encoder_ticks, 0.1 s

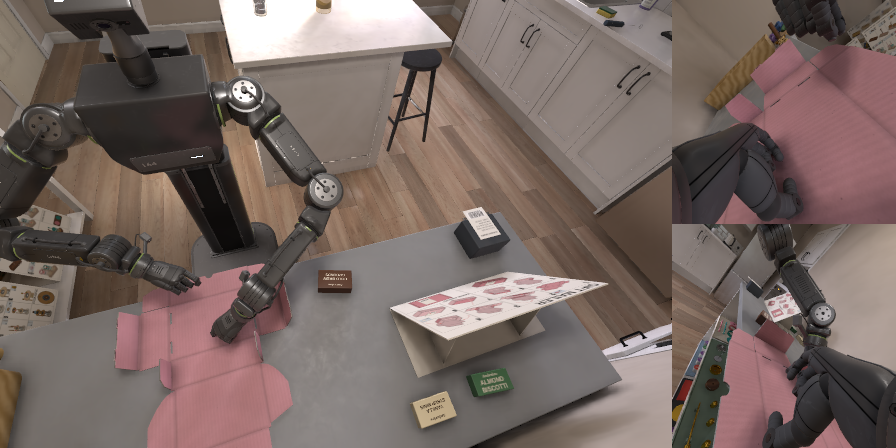R joints 34 55 -69 129 33 -33 19, 384 -45 879, 18 29 -94, 48 81 34, 28, tips 13 11 90, 13 68 92, 5 37 62, -8 34 55, -18 33 50. L joints 63 32 -87 84 86 -42 -30, 517 36 820, 0 -1 -100, -26 97 -1, 14, tips 14 -20 90, 14 -58 91, 5 -37 62, -8 -34 55, -18 -33 50. Torso joints 740. Base. Camera 787 193 1689, -50 22 -84, 30 95 7
2431,2669,1266,3520,2427,1673,2267,28,13,11,90,13,68,92,5,37,62,-8,34,55,-18,33,50,2764,2411,1055,3009,3027,1568,1704,14,14,-20,90,14,-58,91,5,-37,62,-8,-34,55,-18,-33,50,740,0,0,2048

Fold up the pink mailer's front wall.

2241,2653,1341,3583,2181,1634,2403,29,13,11,90,13,67,92,5,37,62,-8,34,55,-18,33,51,2747,2399,1056,2981,3032,1577,1680,14,14,-20,91,14,-58,91,5,-37,63,-8,-34,55,-18,-33,50,740,0,0,2048
